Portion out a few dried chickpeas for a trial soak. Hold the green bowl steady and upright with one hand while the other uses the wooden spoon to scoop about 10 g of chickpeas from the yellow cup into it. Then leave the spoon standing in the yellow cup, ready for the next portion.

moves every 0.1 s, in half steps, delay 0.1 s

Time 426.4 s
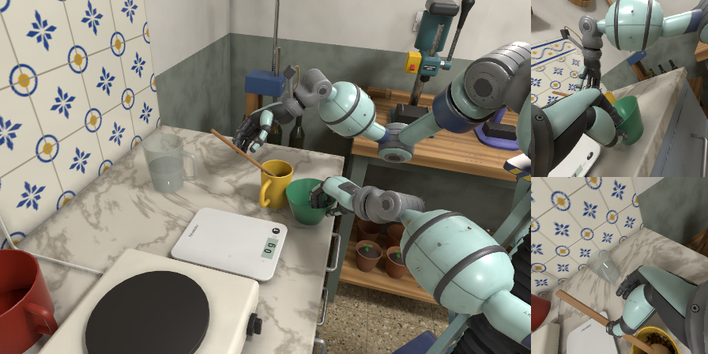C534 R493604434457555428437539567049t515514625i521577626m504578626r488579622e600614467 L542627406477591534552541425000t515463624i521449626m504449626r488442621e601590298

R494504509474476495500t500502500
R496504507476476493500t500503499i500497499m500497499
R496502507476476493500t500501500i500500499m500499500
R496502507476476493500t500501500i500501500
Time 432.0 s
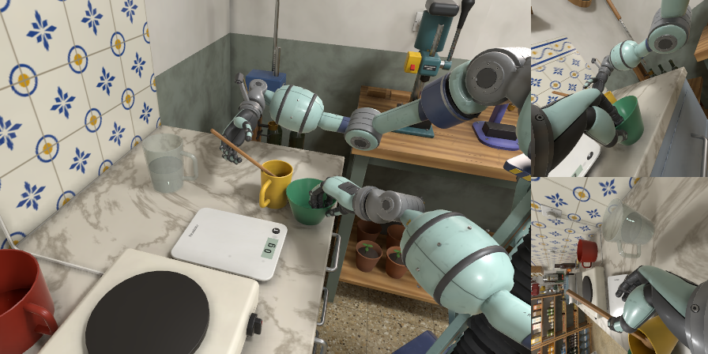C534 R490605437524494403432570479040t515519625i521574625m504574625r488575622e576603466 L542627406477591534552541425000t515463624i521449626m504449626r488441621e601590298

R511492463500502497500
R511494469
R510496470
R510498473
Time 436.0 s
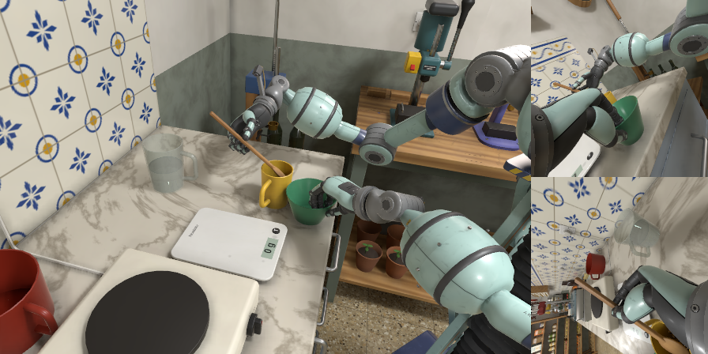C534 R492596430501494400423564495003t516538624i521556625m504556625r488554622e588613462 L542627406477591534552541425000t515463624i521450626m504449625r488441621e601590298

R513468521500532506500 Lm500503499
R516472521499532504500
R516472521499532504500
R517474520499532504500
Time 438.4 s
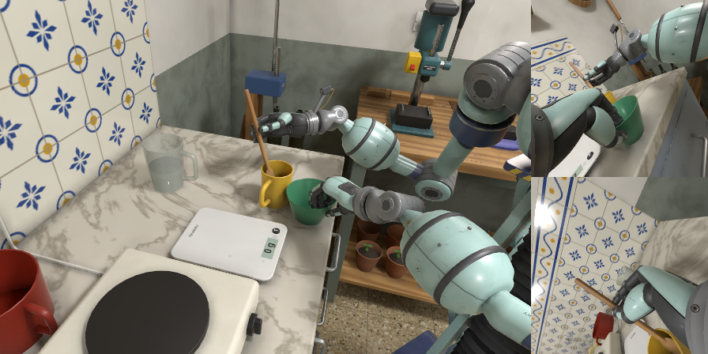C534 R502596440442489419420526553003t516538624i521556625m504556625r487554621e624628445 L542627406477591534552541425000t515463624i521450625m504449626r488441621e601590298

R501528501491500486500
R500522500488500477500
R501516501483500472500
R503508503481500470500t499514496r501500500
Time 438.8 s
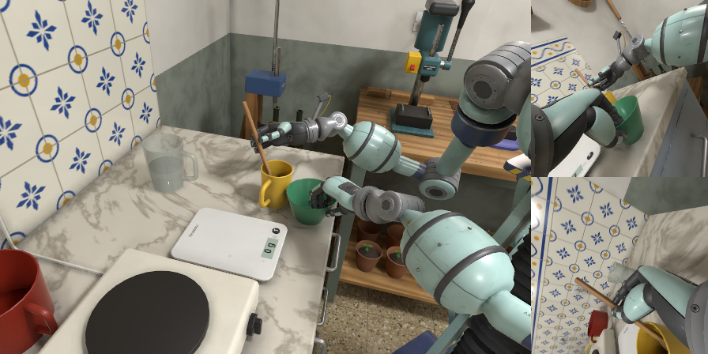C534 R502603440441490420423537552003t516538624i521556625m504555625r487554621e626628446 L542627406477591534552541425000t515463624i521450625m504449625r488441621e601590298

R503502503481500470500
R496490504483500475500
R489480509486500480500
R489478511490498485500
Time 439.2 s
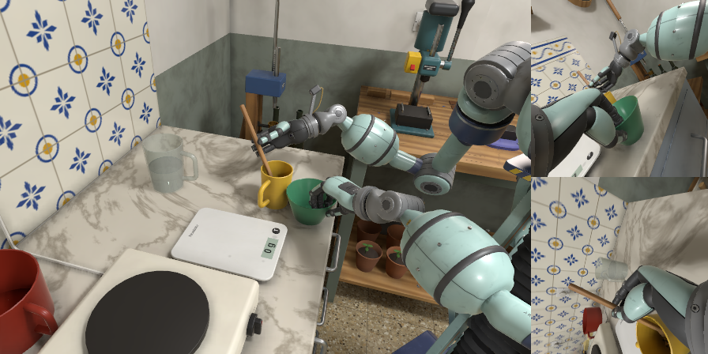C534 R501603440439492421433559545003t514537625i521555625m504556625r488558622e623626450 L542627406477591534552541425000t515463624i521450625m504449625r488441621e601590298

R492472509491498486500t501515494i499494498m500496498r500495498
R497432506493500490500
R504396501494500494500
R520414488499500499500
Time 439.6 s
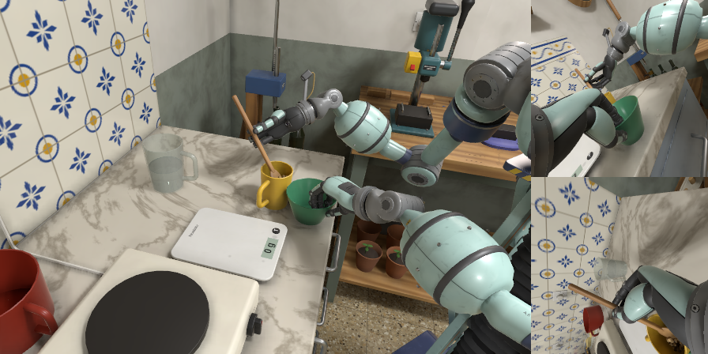C534 R499595442439493421440569540003t514537625i521555625m504556625r487557622e615623456 L542627406477591534552541425000t515463624i521450625m504449625r488441621e601590298

R532456481503500503500
R525484488501500504500
hold
R503500500 Li500503499r500502499
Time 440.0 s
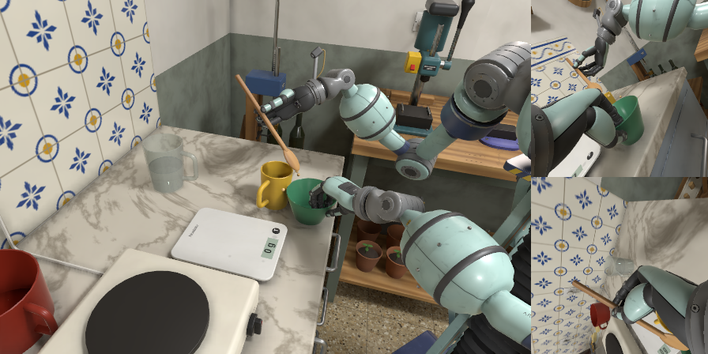C534 R503583439439493421439568541003t515537624i521556626m504556625r487555621e614621459 L542627406477591534552541425000t515463624i521450625m504449626r488441621e601590298

hold
Rt502514496i500492497r500498499
hold
Lt501490497i500505498r500501500
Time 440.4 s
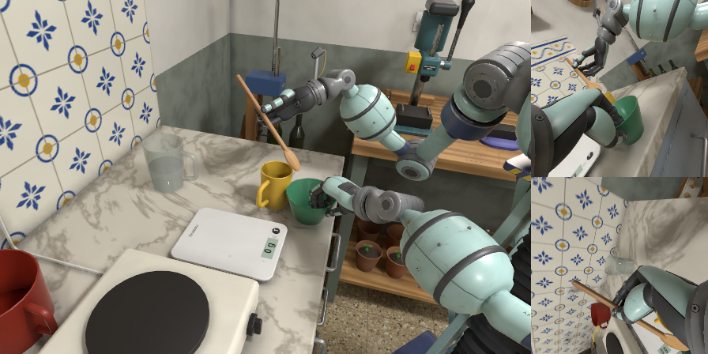C534 R503583439439493421439568541003t515537624i521556626m504556625r487555621e614622459 L542627406477591534552541425000t515463624i521449626m504449626r487442621e601590298

Lt501489497i500506498m500504498
hold
Lt500492498i499504499m500503499
R503498503 Li499505498
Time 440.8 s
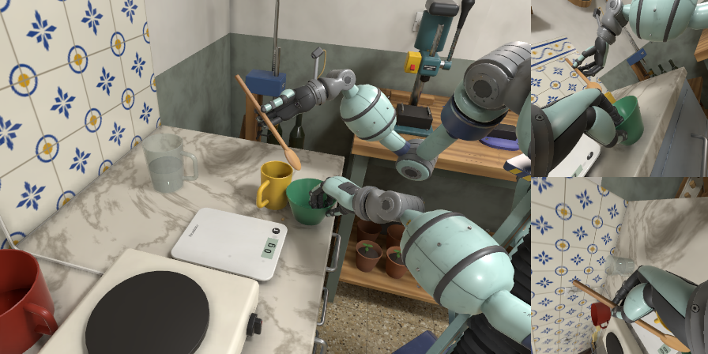C534 R503583439439493421439568541003t515537625i522556626m504556625r487555621e614622459 L542627406477591534552541425000t516463624i522450626m504449625r487442621e601590298

R494492506504498507500
R485484507509496514500t500515495i499491497r501499500 Lm501503498
R479484507510496521500
R479488510514496525500
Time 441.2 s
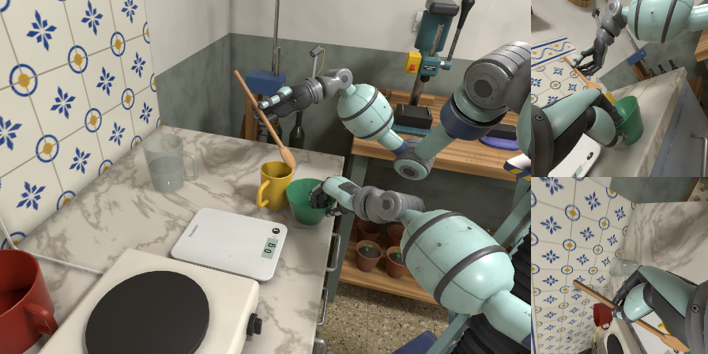C534 R501581439441492420434562542003t515538625i521556626m504556625r488556621e612621459 L542627406477591534552541425000t515463624i521450625m504449625r487442621e601590298

R489506506517496528500
R503528500517498528500
R511550497514500525500
R516560496512500523500
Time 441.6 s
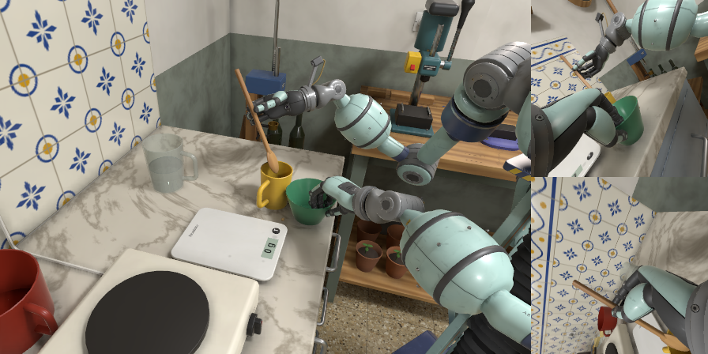C534 R499584440445490417422541547003t515538625i521556626m504556625r488556621e614623456 L542627406477591534552541425000t515463624i521449626m505449625r487442621e601590298

R513558496507500515500
R507550499
R506542500
R506538500500500497500
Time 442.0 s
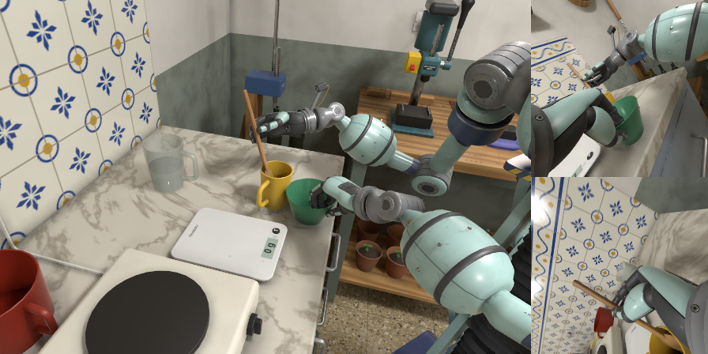C534 R501596439446489417419532549003t515538625i521556626m504556625r488556621e622627448 L542627406477591534552541425000t515463624i521450626m505449625r487442621e601590298

R504530501496500490500
R501524501490500482500
R501518501486500475500t501514495i499490496
R501512501486500472500
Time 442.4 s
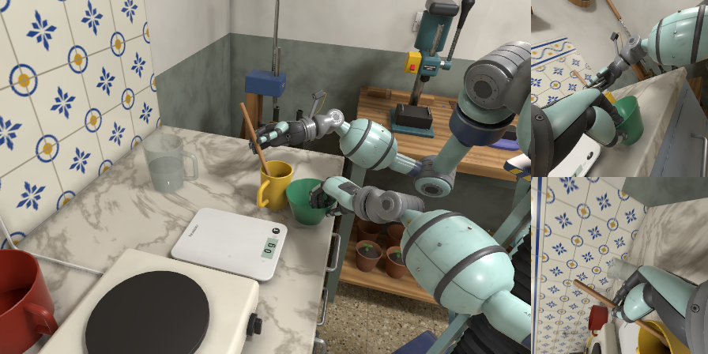C534 R501603438445490417422542547003t515538625i521556626m504556625r488555621e623627447 L542627406477591534552541425000t515463624i521450626m505449625r487442621e601590298

R500502503484500473500
R497490503484500476500
R493480507488500480500
R490474510490500482500t503516494i499493497
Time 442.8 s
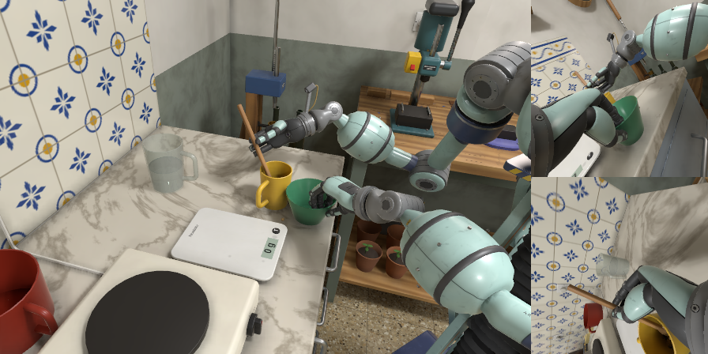C534 R500602439443492418432561541003t514537625i521554625m504556625r488558622e621626451 L542627406477591534552541425000t515463624i521450626m505449625r487442621e601590298

R489474509491500486500
R493474507493500490500
R499444504494498492500
R503408500
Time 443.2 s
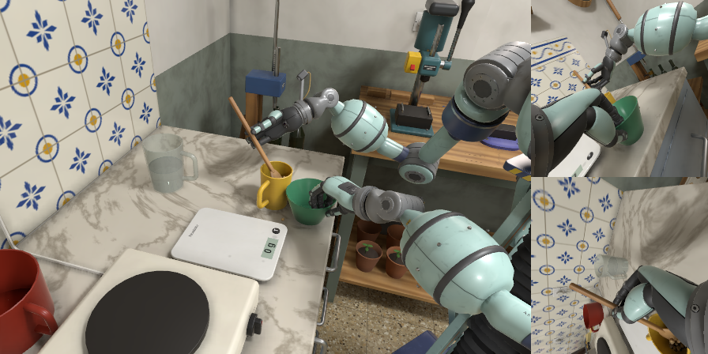C534 R498597440442493419439570537003t514537624i520555625m504557625r488558622e615623456 L542627406477591534552541425000t515463624i521450626m505449625r487442621e601590298

R517418491500500500500 Lt501491497m500502499r500502499
R532456484501500504500
R528484488501500504500
R513494496
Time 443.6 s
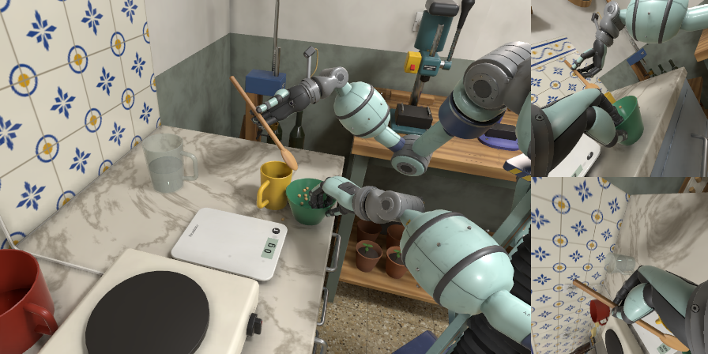C534 R501583438443493418438569537003t515538624i520556625m504556625r488556621e611620461 L542627406477591534552541425000t516463624i521449626m505448625r487442621e601590298

Lt501490497i499506498m500503499
R501500501 Lt501492497i499505498
hold
hold
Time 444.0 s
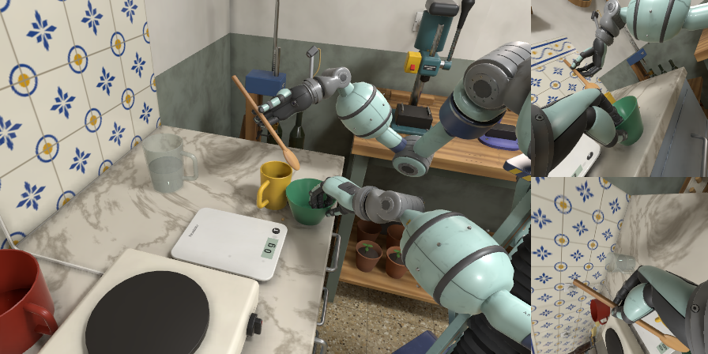C534 R502583438443493418438569537003t515538624i520556625m504556625r488556621e612620461 L542627406477591534552541425000t516463624i521449626m504449626r487442621e601590298

hold
R494490509506500508500
R487484513511500517500
R485484516514500525500
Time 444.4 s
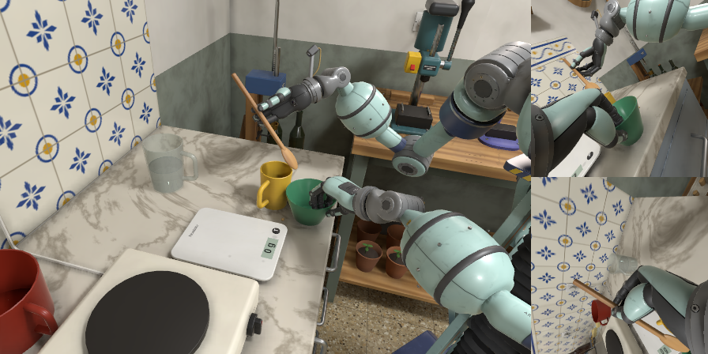C534 R501581438443493418435565539003t515538624i520556625m504556625r488556621e611620461 L542627406477591534552541425000t516463624i521450625m504449625r487443621e601590298

R487494516517500528500
R499516507519500530500
R510540498517500528500
R513560496514502525500
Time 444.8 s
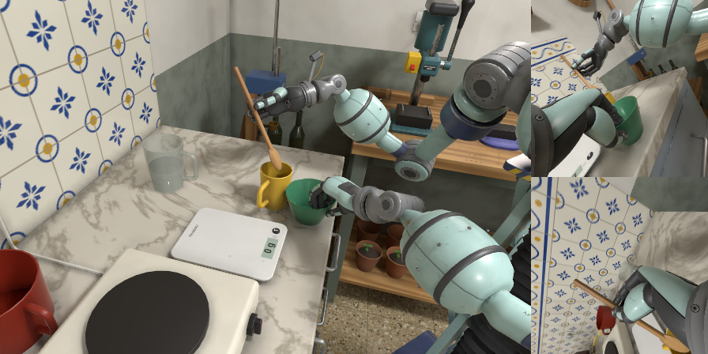C534 R499583440445492417423544547003t515538624i520556625m504556625r488556621e613622458 L542627406477591534552541425000t516463624i521450625m504449625r487443621e601590298

R514566494512502520500
R511558497506500511500
R506548500
R504540501497500494500
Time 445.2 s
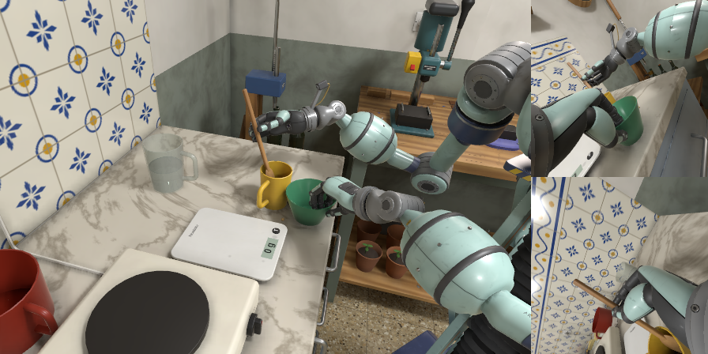C534 R501596439446491417419531550003t515538624i520556625m504556625r488556621e622626450 L542627406477591534552541425000t516463624i521450625m504449625r487443621e601590298

R503534500494500489500t501514495i500490496m500497499r499499500
R501528501490500482500
R499518501484500473500
R501510501483498469500
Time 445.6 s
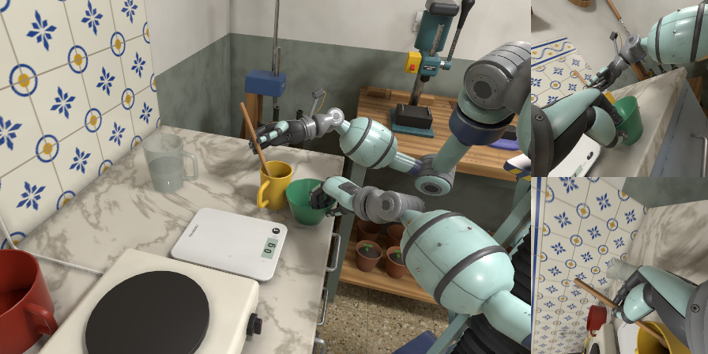C534 R501603439445492417423543547003t515538624i521556625m504556625r487555622e624627449 L542627406477591534552541425000t516463624i521450625m504449625r487443621e601590298

R501500501486498472500
R499484504488500477500i500491497r501497499
R494470506490500485500
R493464507490500487500
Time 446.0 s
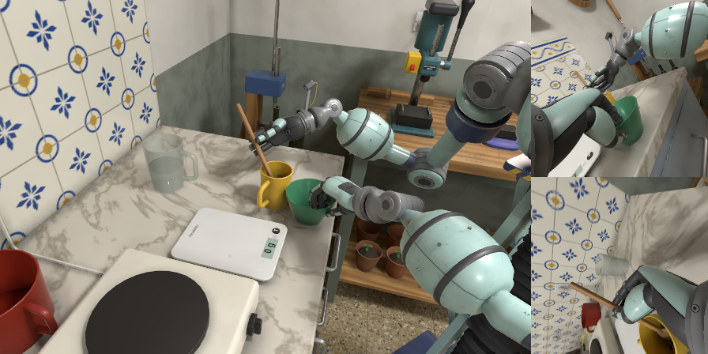C534 R500601439444494418433561542003t514537624i521555625m504557625r487558622e620625453 L542627406477591534552541425000t516463624i521450625m504449625r487443621e601590298

R492466509493500487500
R493470507494500489500
R494470506494500492500
R500448503494500494500
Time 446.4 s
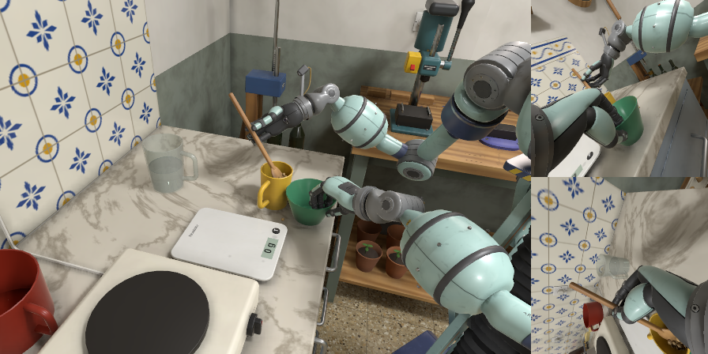C534 R498595440443495418438569538003t514537624i521555625m504557625r487557622e614622458 L542627406477591534552541425000t516463624i521450625m504449625r487443621e601590298

R506428500
R520442491501500501500
R531470483503500506500
R525490488 Lt500491498i500504499
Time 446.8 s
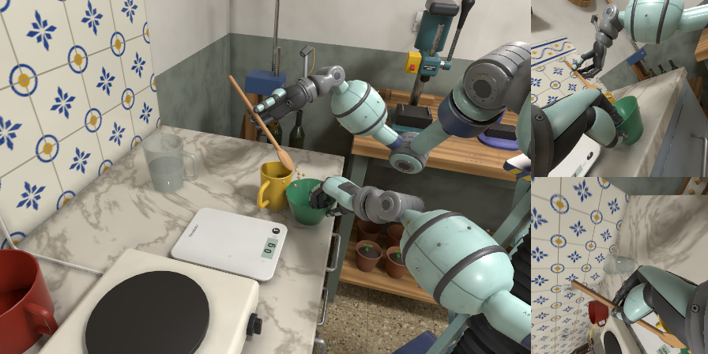C534 R500583439443495418439570538003t515537624i521555625m504556625r488556622e610619463 L542627406477591534552541425000t516463624i521450625m504449625r487443621e601590298

Lt500490498
Lt500490497i500505498
hold
hold
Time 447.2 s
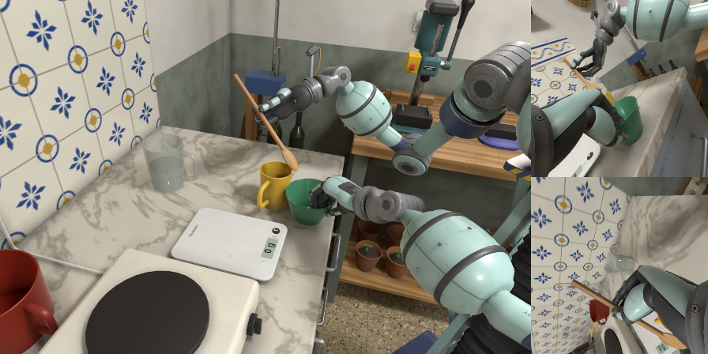C534 R502582438443494418438569538003t515537624i521555625m504556625r488556622e612619462 L542627406477591534552541425000t516463624i521449626m504449626r487443621e601590298

Lt500492497
hold
R500496500501494501500
R493492499501486504500
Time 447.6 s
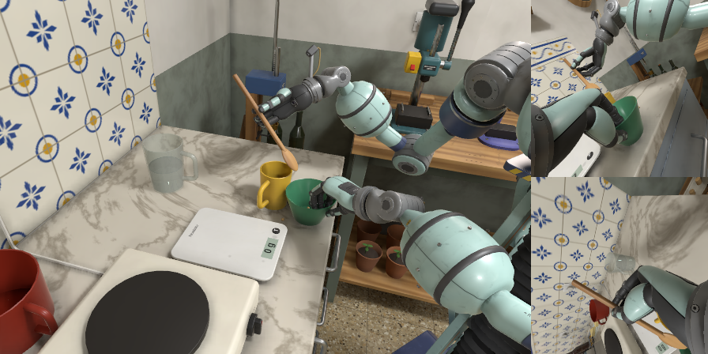C534 R502582438444494418438569538003t515537624i521555625m504556625r488556622e612619462 L542627406477591534552541425000t516463624i521449626m504449626r487443621e601590298

R484488496501478507500
R479486493504472510500
R479484493506468511500
R479486493503466511500
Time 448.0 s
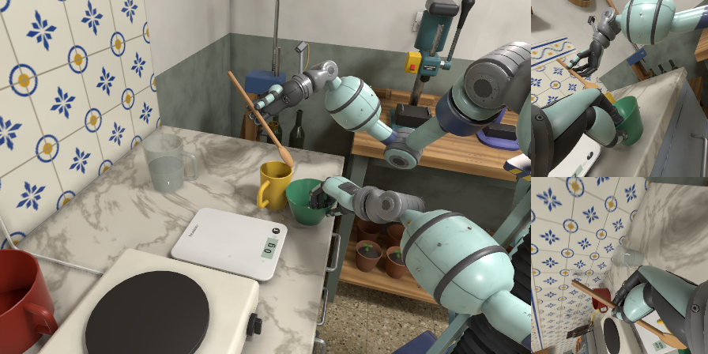C534 R498580436460494409428564527003t515537624i521555625m504556625r488556622e606616465 L542627406477591534552541425000t516463624i521449625m504449626r487443621e601590298

R482488490503466511500
R487492490503468511500
R493496487500466511500
R496500484499466510500
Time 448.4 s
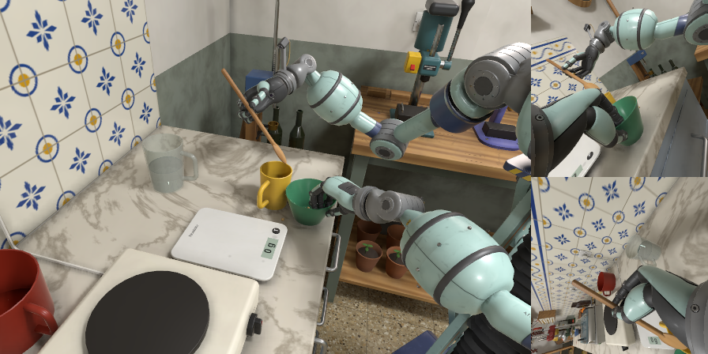C534 R495578433485493401418557508003t515537624i521555625m504556625r488556622e596612468 L542627406477591534552541425000t516463624i521449625m504449626r487443621e601590298

R498506484499466510500
R503508483499466510500
R504508482499466510500
R504510482499466510500
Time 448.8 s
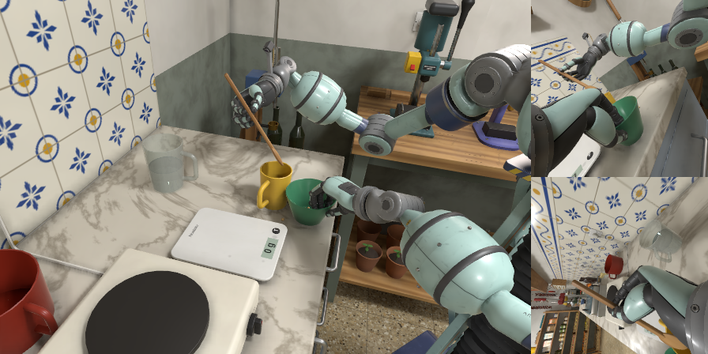C534 R496580429513492401415550485003t515537624i521555625m504556625r488556622e587608468 L542627406477591534552541425000t516463624i521449625m504449626r487443621e601590298

R504510482499468510500
R505512480499468510500
R507522484497472511500
R510540493494482514500
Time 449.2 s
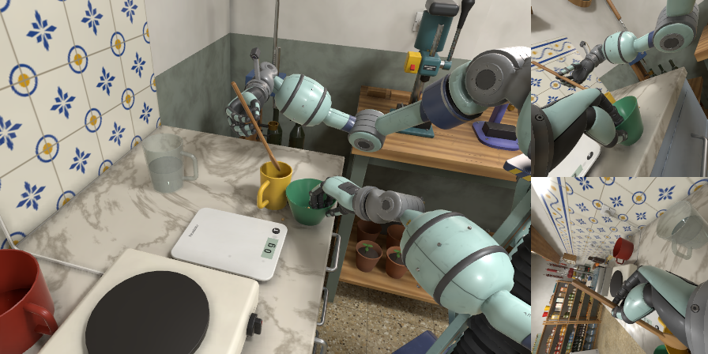C534 R497583425537492408418543463003t515537624i521555625m504556625r488556622e579605466 L542627406477591534552541425000t516463624i521449625m504449626r487443621e601590298

R511552500494490514500
R511556503494496511500
R509550503497500506500
R504540501
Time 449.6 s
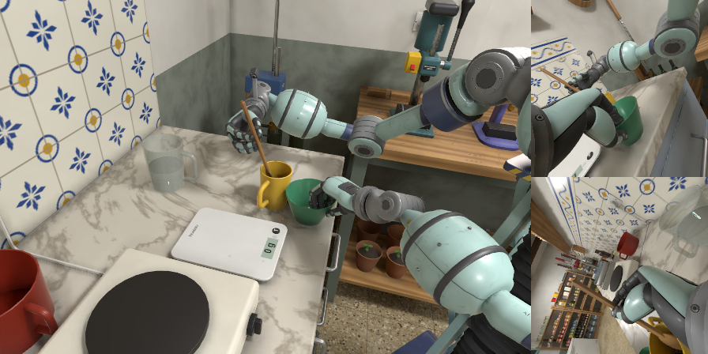C534 R499594425544492411417534456003t515537624i521555625m504556625r488556622e578607463 L542627406477591534552541425000t516463624i521449625m504449626r487443621e601590298

R503528500501500499500
R501520499503500497500
R503512500t501507498i499495498m500498499r500499499 Lt500496499i500502499m500501499r501500500
Rt499500500i500499500m500501500r500501500 Lt501500500i500499500m500501500r500501500
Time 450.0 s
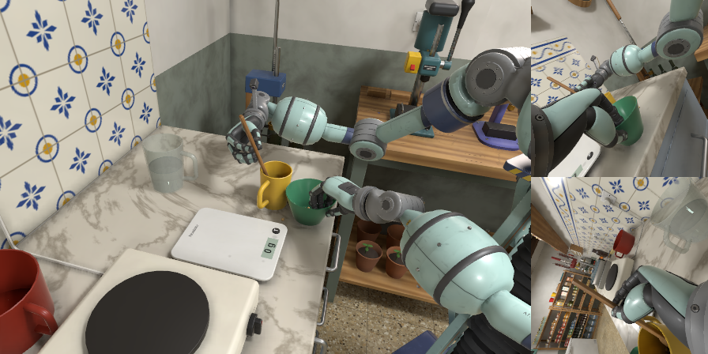C534 R499600425544493410417535457003t515537624i521556625m504556625r488555622e579609462 L542627406477591534552541425000t516463624i521449625m504449626r487443621e601590298

R503500500499500499500t500499500i500501500 Lt500501500m500499500r500499500
Rm500501500r500501500
Rt500500499i500501500m500501500r500502500 Lt500501500i500499500m500499500r500498500
Rt500499500i500501500m500502500r500502500 Lt500501500m500498500
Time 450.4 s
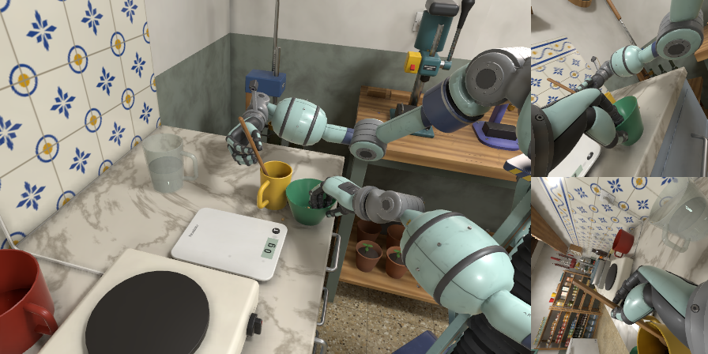C534 R499601425544492410417536456007t515535625i521557626m504557625r488556621e579609461 L542627406477591534552541425002t516465624i521448626m504448626r488442621e601590298

Rt500495500i500505500m500505500r500506500 Lt500505500i500495500m500495500r500495500
Rt500492500i500508499m500508500r500509500 Lt499508500i500489500m500489500r500491500
Rt500490500i500510500m500510501r500511500 Lt499510500i500486500m500487500r500489501
Rt500490500i500510500m500510500r500511500 Lt500511500i500486500m500487500r500488501
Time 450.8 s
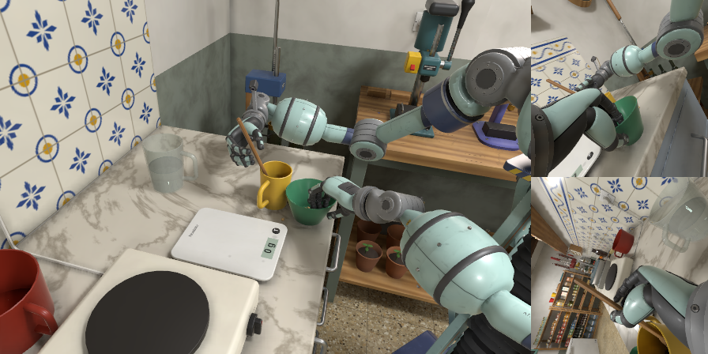C534 R499601425544492410417536456019t515529624i521564625m503564625r488564621e579609461 L542627406477591534552541425016t515471624i521440625m504440626r487434621e601590298

Rr500507500 Lt500509500i500490500m500490500r500491500
Lt500505500r500496500
Lt500501500
Lt500498500r500502500
